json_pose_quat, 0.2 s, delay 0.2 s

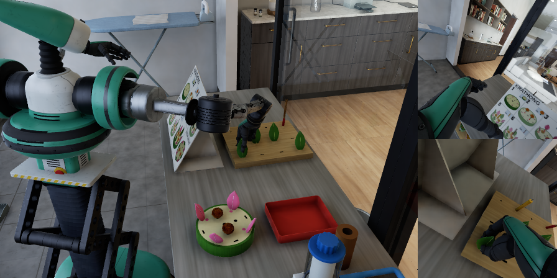R 306 -549 61, -32 5 -95, 88 39 -28, 6, tips 15 36 125, 24 55 126, 6 58 126, -10 40 66, -22 39 59. L 502 8 325, -12 -85 -51, -99 13 2, 96, tips 15 12 123, 21 -106 124, 4 -106 125, -13 -107 122, -28 -104 102. Base. Camera -874 -703 867, 82 20 -54, 22 -98 -3
{"right": {"position": [0.306, -0.549, 0.061], "rotation": [0.151, -0.549, -0.819, 0.068], "gripper": 0.006, "thumb": [0.015, 0.036, 0.125], "index": [0.024, 0.055, 0.126], "middle": [0.006, 0.058, 0.126], "ring": [-0.010, 0.040, 0.066], "little": [-0.022, 0.039, 0.059]}, "left": {"position": [0.502, 0.008, 0.325], "rotation": [0.375, 0.579, -0.650, 0.320], "gripper": 0.096, "thumb": [0.015, 0.012, 0.123], "index": [0.021, -0.106, 0.124], "middle": [0.004, -0.106, 0.125], "ring": [-0.013, -0.107, 0.122], "little": [-0.028, -0.104, 0.102]}, "base": [0.000, 0.000, 0.000]}

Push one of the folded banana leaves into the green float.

{"right": {"position": [0.306, -0.549, 0.059], "rotation": [0.150, -0.549, -0.819, 0.068], "gripper": 0.000, "thumb": [0.015, 0.044, 0.124], "index": [0.024, 0.049, 0.125], "middle": [0.006, 0.054, 0.125]}}
